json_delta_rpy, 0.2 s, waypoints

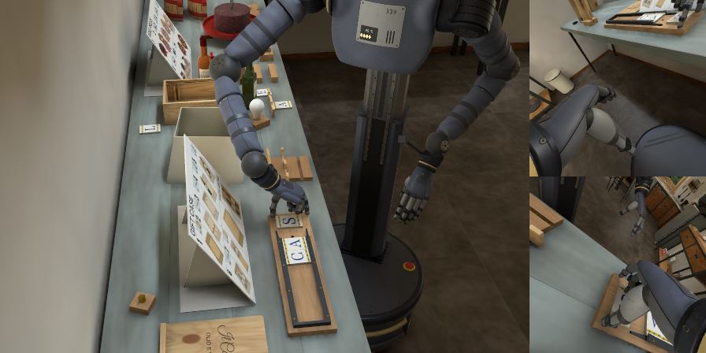R 403 -138 815, 0 1 -100, -49 87 0, 60, tips 15 -5 124, 15 98 125, 6 43 74, -10 41 64, -22 39 59. L 187 149 772, 4 -31 -95, -99 -11 -1, 96, tips 15 12 123, 21 -106 124, 4 -106 125, -12 -107 122, -28 -104 102. Base. Camera 1643 316 1960, -73 -31 -61, -40 92 0

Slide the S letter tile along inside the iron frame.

{"right": {"position": {"x": -17.7, "y": 15.1, "z": -0.6}, "rotation": {"roll": -0.4, "pitch": -0.1, "yaw": 0.0}, "grip": 0.62, "thumb": {"thumb_x": 0.1, "thumb_y": 0.1, "thumb_z": 0.0}, "index": {"index_x": 0.1, "index_y": -0.6, "index_z": 0.0}, "middle": {"middle_x": 0.0, "middle_y": 0.3, "middle_z": -0.7}, "ring": {"ring_x": 0.0, "ring_y": -0.1, "ring_z": 0.2}, "little": {"little_x": 0.3, "little_y": 0.0, "little_z": 0.2}}, "left": {"position": {"x": 0.2, "y": 0.3, "z": -0.1}}, "base": {"forward": -0.2, "left": 0.0, "turn_left": 0.0}}
